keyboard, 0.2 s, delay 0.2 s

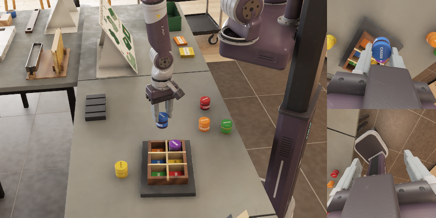R 321 625 1681, 1 100 0, 79 0 62, 94. L -12 769 1044, 0 100 1, 89 0 45, 40. Base. Camera 1707, -1 58 82, 100 1 0

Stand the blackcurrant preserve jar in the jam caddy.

L> a5 f7 s42 q7 x10
